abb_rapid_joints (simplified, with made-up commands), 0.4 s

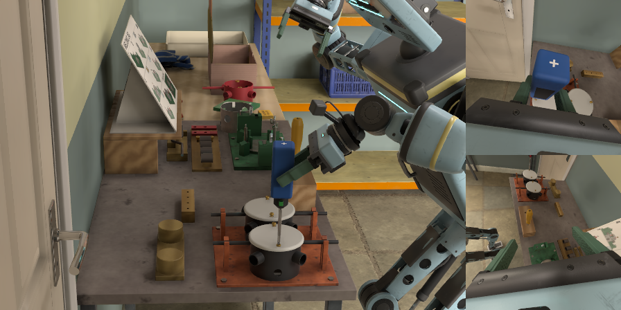R joints 65 80 23 134 -55 86 -24, 324 -281 1171, 46 62 -64, 89 -24 40, 110. L joints 136 81 -90 123 -104 56 33, 547 346 1062, 76 -22 -61, -28 -96 1, 42. Torso joints 364. Camera 950 1637 1630, -21 -91 -37, -98 22 2
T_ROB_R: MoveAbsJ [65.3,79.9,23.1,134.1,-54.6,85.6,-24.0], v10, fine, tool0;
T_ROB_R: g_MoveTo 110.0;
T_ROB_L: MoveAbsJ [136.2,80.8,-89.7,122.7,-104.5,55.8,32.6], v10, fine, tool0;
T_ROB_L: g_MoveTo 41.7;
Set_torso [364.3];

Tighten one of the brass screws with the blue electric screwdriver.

T_ROB_R: MoveAbsJ [65.4,80.2,22.9,134.1,-54.6,85.3,-24.2], v10, fine, tool0;
T_ROB_L: MoveAbsJ [136.0,80.8,-89.9,122.9,-104.8,55.7,31.9], v10, fine, tool0;
T_ROB_L: g_MoveTo 31.1;
